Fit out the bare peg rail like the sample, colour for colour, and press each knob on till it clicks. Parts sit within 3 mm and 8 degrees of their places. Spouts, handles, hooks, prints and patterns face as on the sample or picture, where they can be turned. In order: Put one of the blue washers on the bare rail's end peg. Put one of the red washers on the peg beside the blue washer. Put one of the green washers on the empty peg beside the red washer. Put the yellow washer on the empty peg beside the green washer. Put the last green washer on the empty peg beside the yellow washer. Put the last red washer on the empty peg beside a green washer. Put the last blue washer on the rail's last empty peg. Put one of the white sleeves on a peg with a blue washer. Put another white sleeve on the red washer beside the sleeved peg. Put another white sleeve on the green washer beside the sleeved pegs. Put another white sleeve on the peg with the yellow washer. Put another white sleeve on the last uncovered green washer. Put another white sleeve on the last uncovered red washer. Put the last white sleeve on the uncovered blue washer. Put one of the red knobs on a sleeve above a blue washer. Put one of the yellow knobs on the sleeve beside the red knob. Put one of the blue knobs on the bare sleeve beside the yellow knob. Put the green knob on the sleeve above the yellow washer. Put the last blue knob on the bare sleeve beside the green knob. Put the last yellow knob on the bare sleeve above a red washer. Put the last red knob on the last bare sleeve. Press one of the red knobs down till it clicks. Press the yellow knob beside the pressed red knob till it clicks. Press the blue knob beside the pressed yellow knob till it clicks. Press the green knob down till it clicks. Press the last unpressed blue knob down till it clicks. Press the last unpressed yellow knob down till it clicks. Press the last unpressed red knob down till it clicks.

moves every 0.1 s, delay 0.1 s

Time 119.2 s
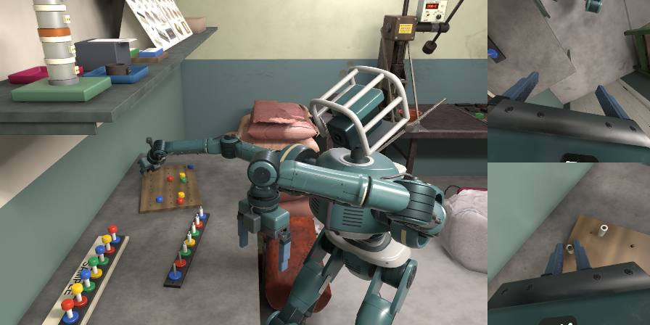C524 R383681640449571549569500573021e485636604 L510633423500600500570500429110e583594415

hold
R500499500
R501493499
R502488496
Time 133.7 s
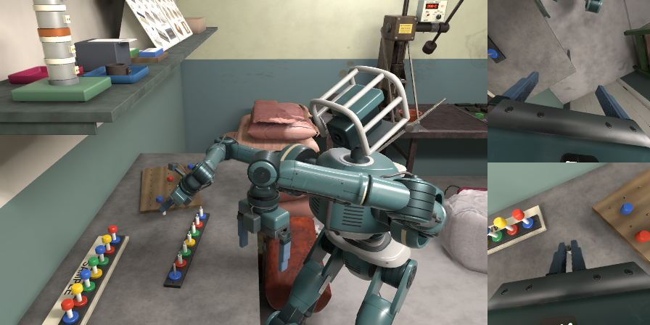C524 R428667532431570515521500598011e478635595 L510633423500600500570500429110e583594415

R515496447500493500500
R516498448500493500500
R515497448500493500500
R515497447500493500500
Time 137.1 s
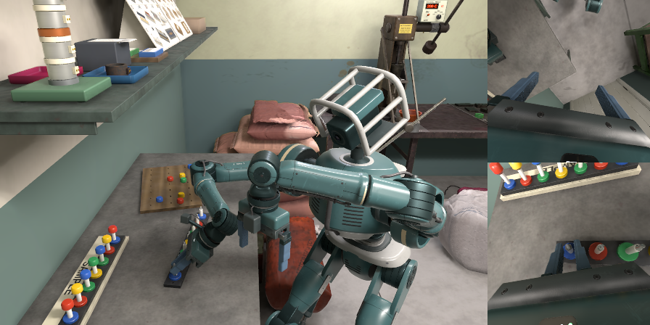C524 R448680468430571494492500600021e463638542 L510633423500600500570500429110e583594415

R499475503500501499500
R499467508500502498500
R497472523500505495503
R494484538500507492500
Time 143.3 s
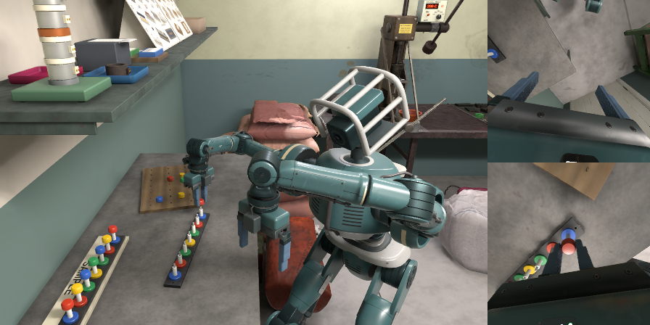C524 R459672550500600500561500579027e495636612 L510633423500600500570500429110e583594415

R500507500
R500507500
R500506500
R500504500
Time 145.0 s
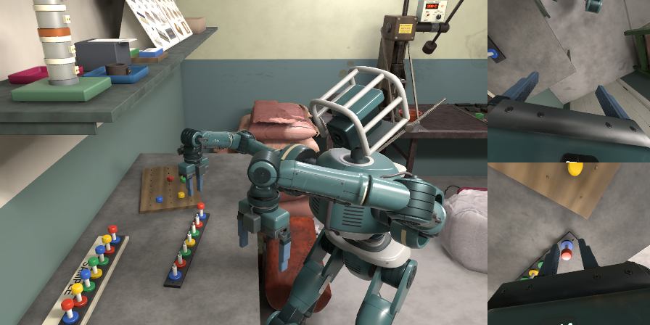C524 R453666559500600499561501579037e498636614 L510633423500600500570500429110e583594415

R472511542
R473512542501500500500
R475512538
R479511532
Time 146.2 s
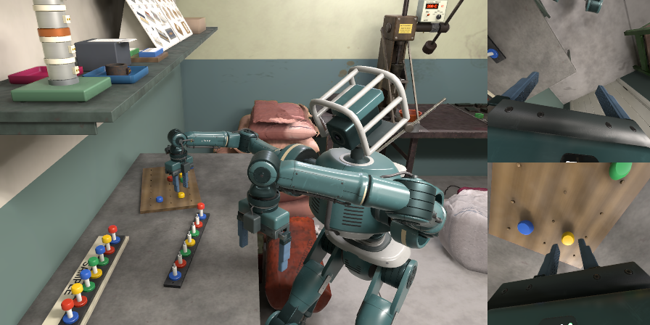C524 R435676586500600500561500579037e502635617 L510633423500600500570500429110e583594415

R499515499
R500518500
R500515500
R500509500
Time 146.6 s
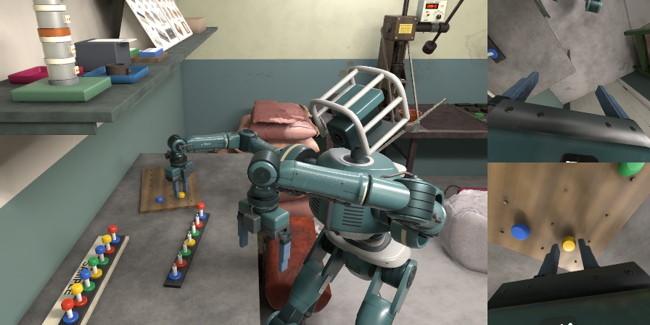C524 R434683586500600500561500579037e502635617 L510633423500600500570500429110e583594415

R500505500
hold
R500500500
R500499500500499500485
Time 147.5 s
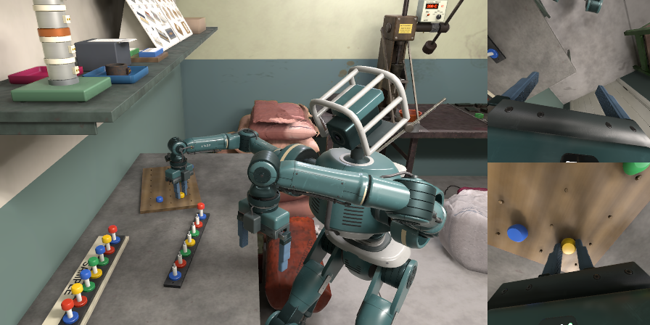C524 R434684586500600500561500579027e502635617 L510633423500600500570500429110e583594415

R501489497
R505483489
R510479478
R515481467
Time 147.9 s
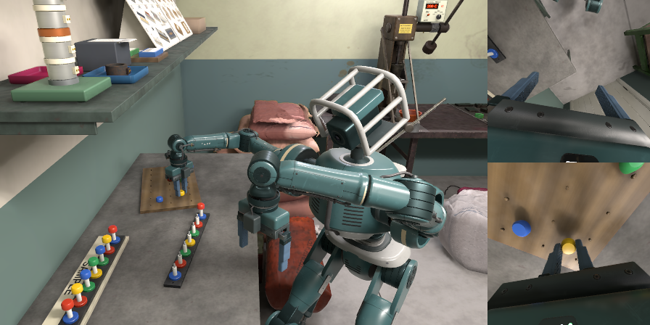C524 R435681585500600500561500579027e502635617 L510633423500600500570500429110e583594415

R518484459
R520486455
R520487455
R520487455
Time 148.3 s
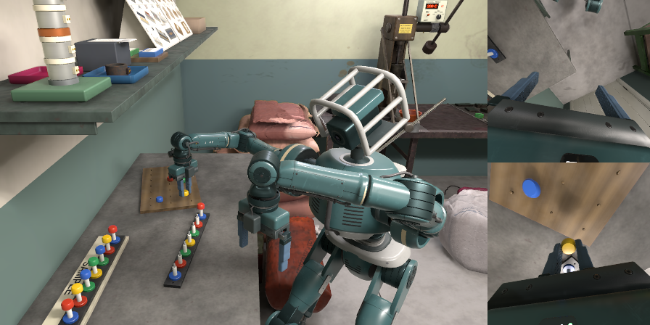C524 R443673568500600500561500579027e499634615 L510633423500600500570500429110e583594415

R520487455
R520487455
R520489456
R517499462
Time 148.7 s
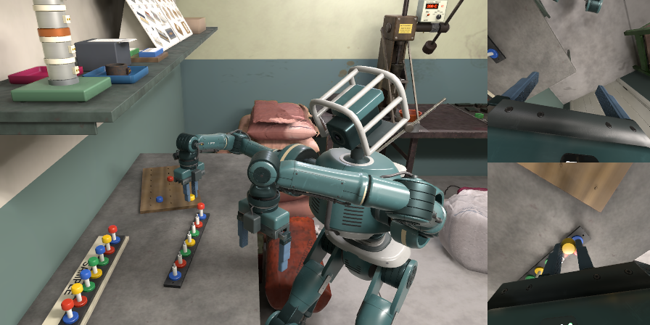C524 R452667549500600500561500579027e490634609 L510633423500600500570500429110e583594415

R513510472
R508515484
R503513494
R500508499500500501500
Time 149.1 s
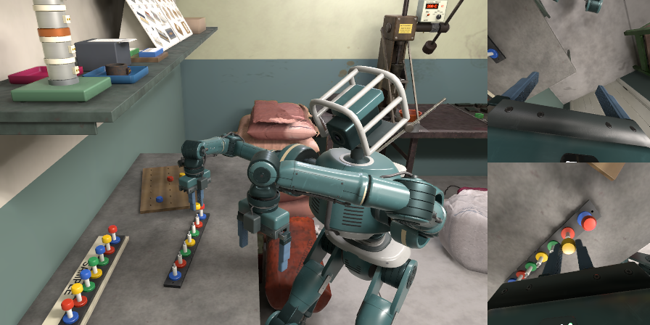C524 R458668537501600500561499579027e484634603 L510633423500600500570500429110e583594415

hold
hold
hold
R500502500
R500505500
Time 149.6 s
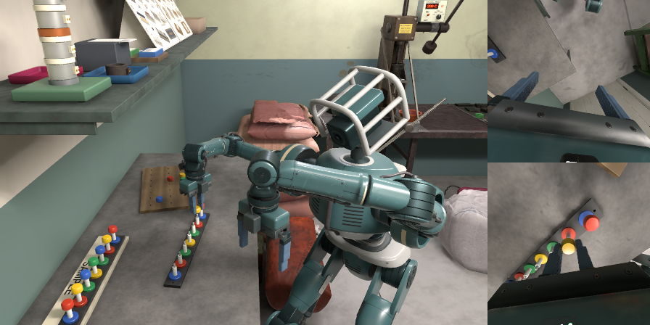C524 R458671536500600500561500579027e485634603 L510633423500600500570500429110e583594415

R500507500
R500507501
R500507501
R500506500
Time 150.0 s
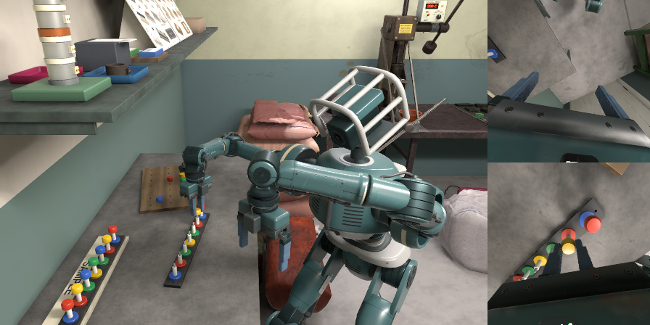C524 R458674536500600500561500579027e485634604 L510633423500600500570500429110e583594415

hold
R500501500
hold
hold
R499500500500500500511
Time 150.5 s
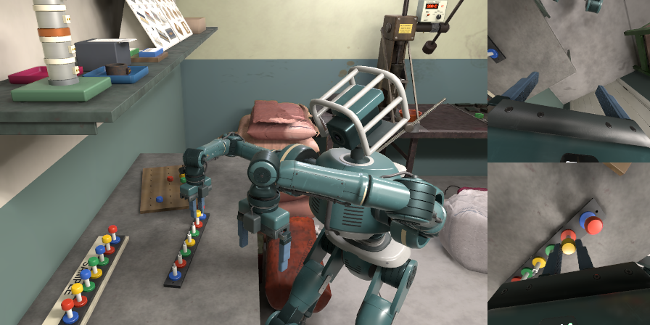C524 R458676536500600500561500579026e485634604 L510633423500600500570500429110e583594415

R499499500
R500494500
R500486500
R495476505
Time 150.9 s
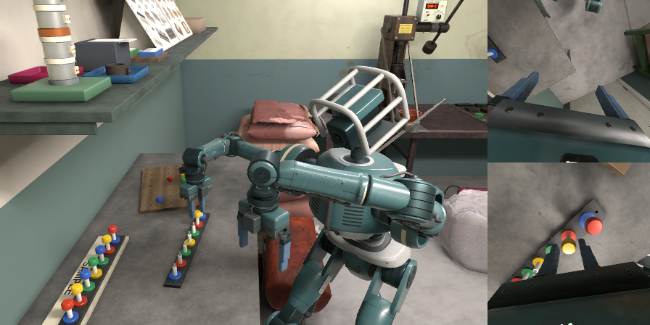C524 R458675536500600500561500579037e485634604 L510633423500600500570500429110e583594415

R488472512
R477482522
R467496532500500499500
R462506537
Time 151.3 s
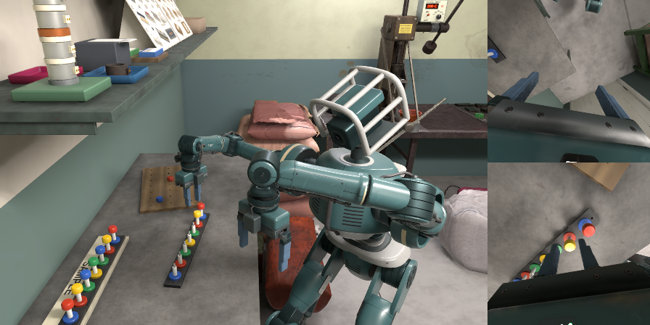C524 R452665541500600500561500580037e485634604 L510633423500600500570500429110e583594415

R462509537e505502506
R462509538e503502504
R461509538e500501501
R461509537e496500497
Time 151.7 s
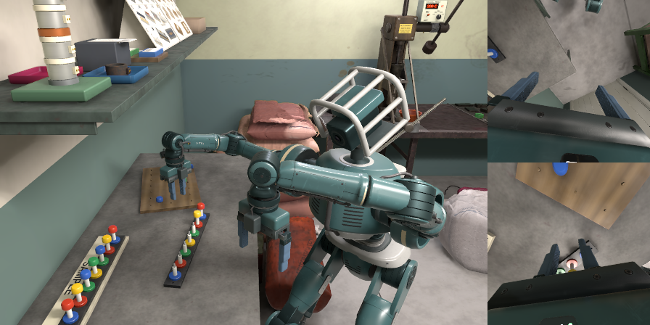C524 R436668557501600500561500579037e488634606 L510634423500600500570500429110e583594415

R462510537e493501494
R465509534
R469510529
R480511518
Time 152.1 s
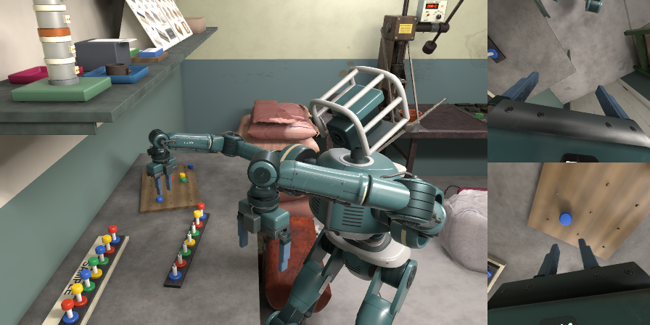C524 R421671571501600499561500579037e485635604 L510633423500600500570500429110e583594415

R490512509
R496508503
hold
R500500500500500500500
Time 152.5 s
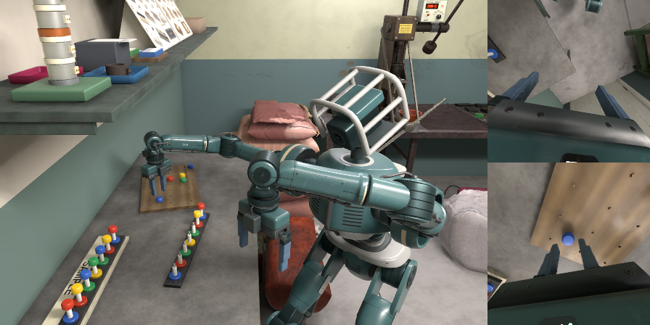C524 R414676578500600500561500579037e483635602 L510633423500600500570500429110e583594415

hold
R500500500
R500504499
R500509499
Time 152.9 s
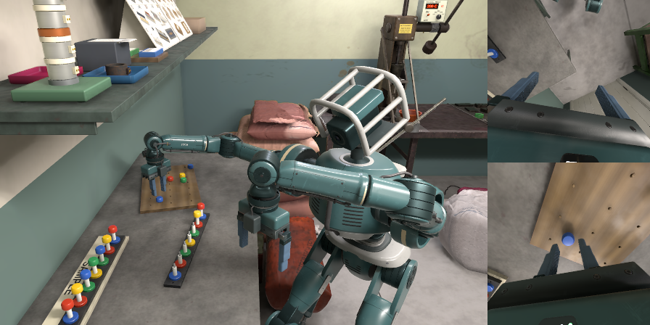C524 R414676578500600500561500579037e483635602 L510633423500600500570500429110e583594415

R500515500
R500518500
R500515500
R500510499
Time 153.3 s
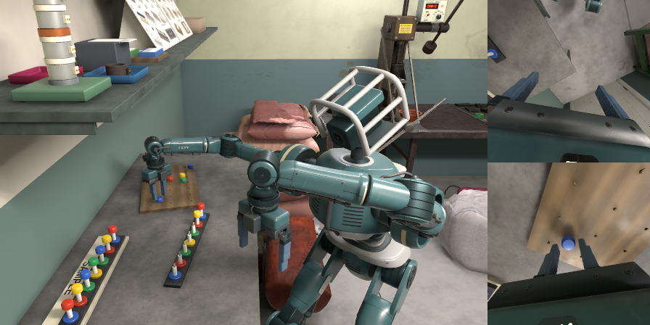C524 R414682578500600500561500579037e484635602 L510633423500600500570500429110e583594415

R500505499
hold
hold
R500500500500500500484
hold
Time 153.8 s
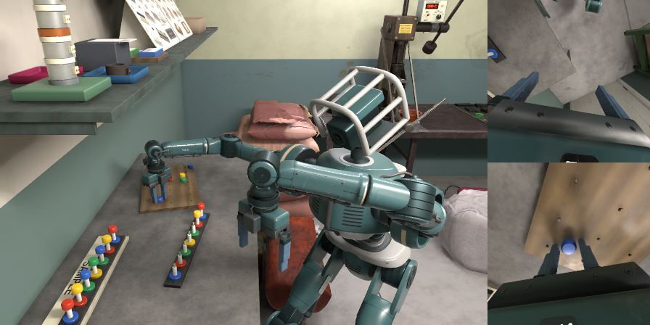C524 R414684577500600500561500579037e484635603 L510633423500600500570500429110e583594415

hold
hold
R500499500
R500494500
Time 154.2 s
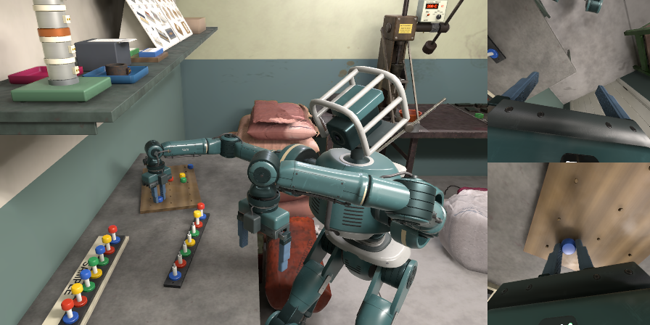C524 R414684577500600500561500579027e484635603 L510633423500600500570500429110e583594415

R502489497
R508484489
R515480480
R522483470
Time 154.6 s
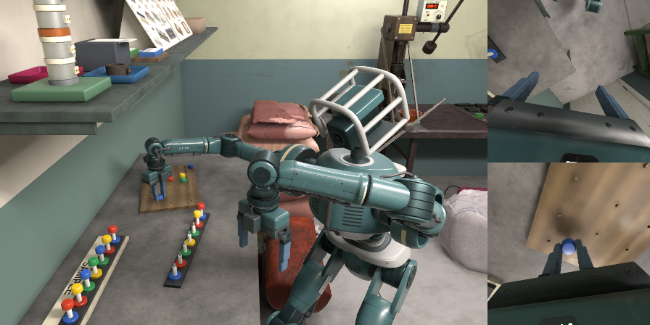C524 R415680575500600500561500579026e484635603 L510633423500600500570500429110e583594415

R527488463
R530491460
R530492459
R530492459500500500500
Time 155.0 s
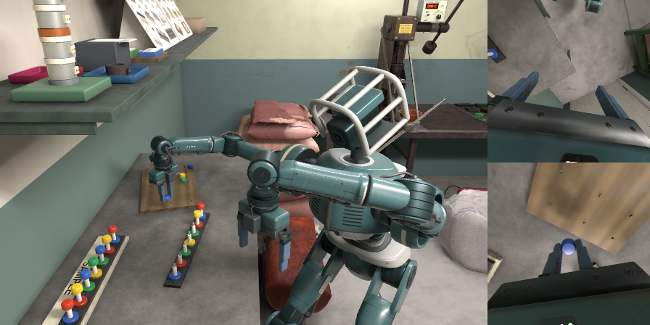C524 R425675563500600500561500579026e486635604 L510633423500600500570500429110e583594415

R530491459
R530491459
R530491459
R529491459
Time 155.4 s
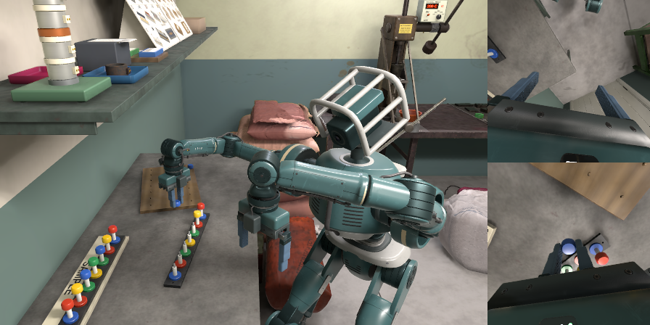C524 R440670543500600500561500579026e483635601 L510633423500600500570500429110e583594415

R529492461e486497483 Le500499500
R526498465
R521503471499500500500
R513510482
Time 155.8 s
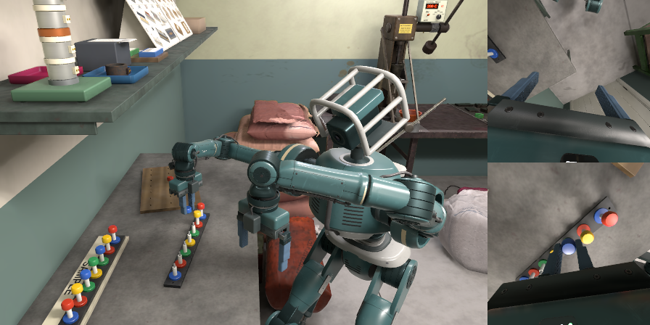C524 R451667529500600501561500579026e477634594 L510633423500600500570500429110e583593415

R505511493
R501507499
hold
R500500500
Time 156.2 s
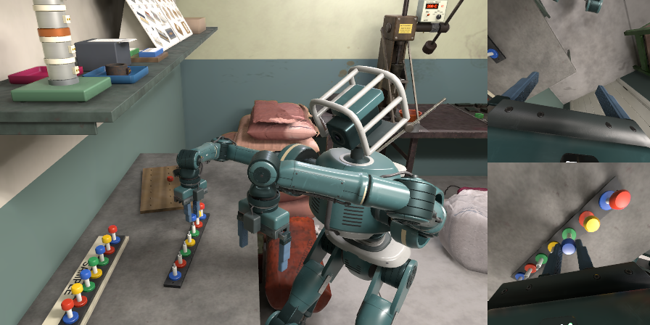C524 R456671522500600500561500579026e476635592 L510633423500600500570500429110e583593415

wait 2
R500502500
R501504500
R501506501
R500506500
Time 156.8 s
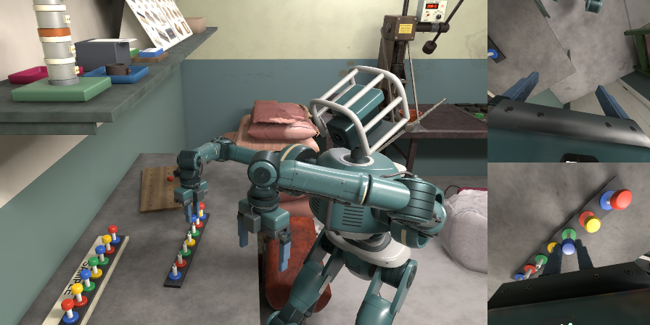C524 R456672522500600500561500579026e476635592 L510633423500600500570500429110e583593415

R500506500
R500506500
R500506500
R500505500
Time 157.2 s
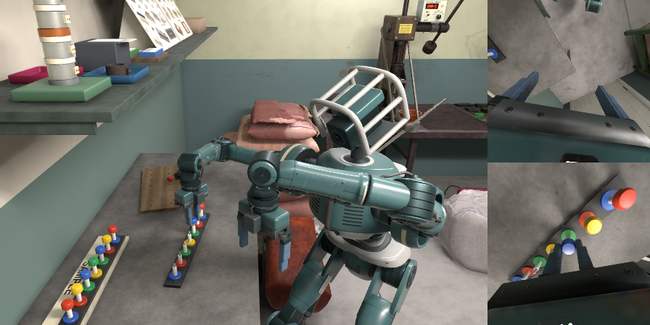C524 R456674522500600500561500579026e476635593 L510633423500600500570500429110e583593415

hold
hold
hold
R500500500500500501511
R499499500
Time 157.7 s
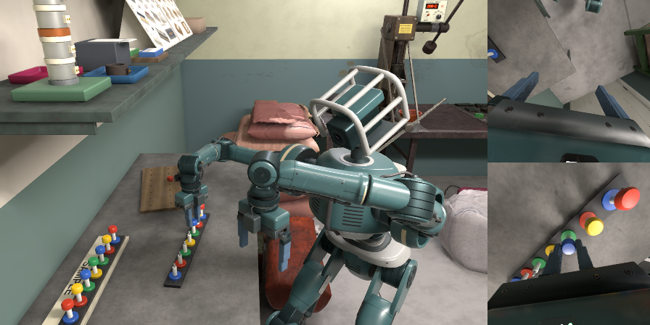C524 R456676522500600500561500579026e476635593 L510633423500600500570500429110e583593415

R500494500
R500487500
R499476503
R498469510
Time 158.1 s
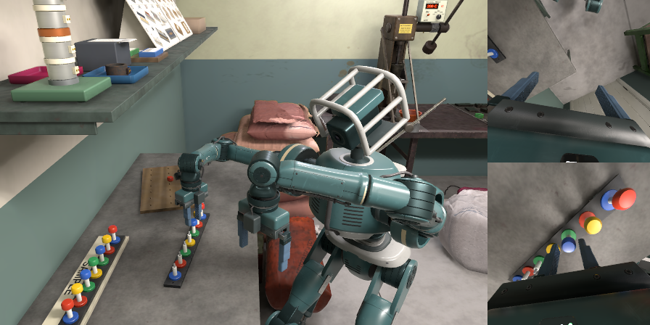C524 R456673522499600500561501579037e476635593 L510633423500600500570500429110e583593415

R494476526
R490489541
R488498549
R489503551501500499500
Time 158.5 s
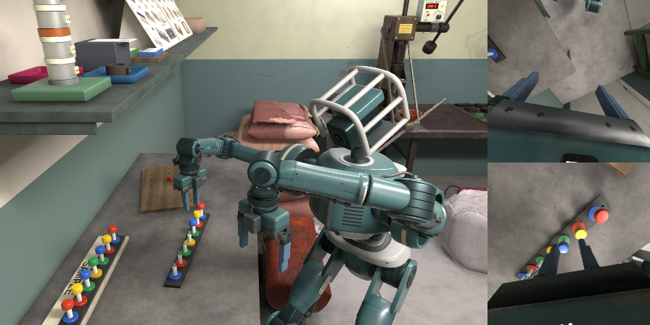C524 R453664533499600500561501579037e480634598 L510633423500600500570500429110e583593415

R489505551
R488506551e526503525
R487506551e525504520
R487506551e524503517
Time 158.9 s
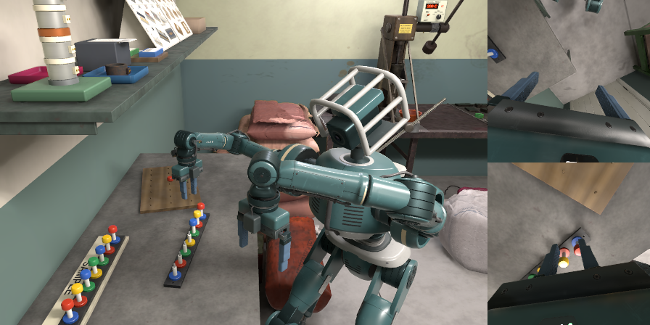C524 R448666554500600500561500579037e492635610 L510633423500600500570500429110e583594415

R488506551e523499515
R489506551e523491513
R489505551e521486511
R488505551500500500500e514490507
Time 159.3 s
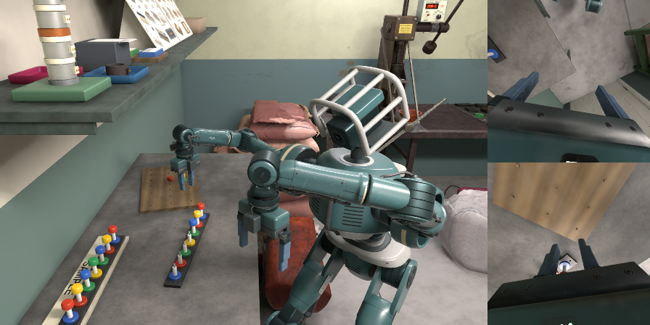C524 R443668576500600500561500579037e502634617 L510633423500600500570500429110e583593415

R487505550e511496505
R488505551e506498503
R488505551e502499501
R488506550e500500500
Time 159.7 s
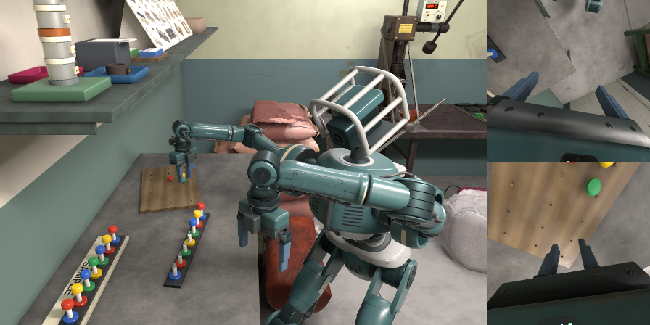C524 R437670598500600500561500579037e507631619 L510633423500600500570500429110e583594415

R489506546e497501499
R491506538e495501498
R494509524
R497511511
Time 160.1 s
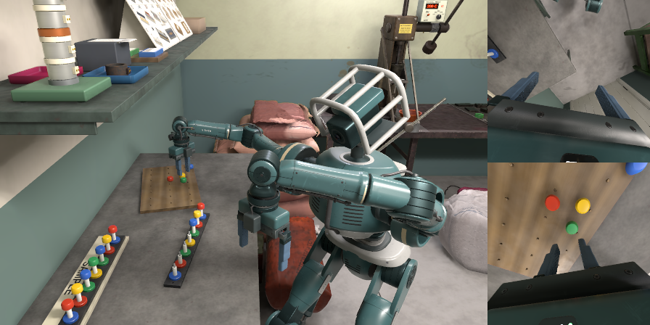C524 R432673618499600499561501579037e506631619 L510633423500600500570500429110e583593415

R498507503
hold
hold
hold
